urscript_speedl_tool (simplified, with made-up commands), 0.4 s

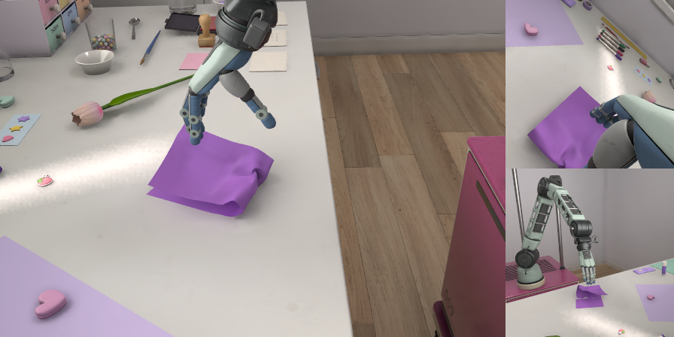R -42 341 634, 27 96 -5, -94 27 19, 81, tips 13 -11 103, 18 89 104, 3 90 105, -10 90 102, -23 88 86. Camera 1182, -2 54 84, 100 4 0

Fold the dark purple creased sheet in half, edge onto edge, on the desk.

speedl(in_tool([-0.032, 0.009, -0.011, -0.13, -0.10, -0.44]), a=5)
rq_move(0)
set_thumb([0.000, 0.000, 0.000])
set_index([0.000, 0.000, 0.000])
set_middle([0.000, 0.000, 0.000])
set_ring([0.000, 0.000, 0.000])
set_little([0.000, 0.000, 0.000])
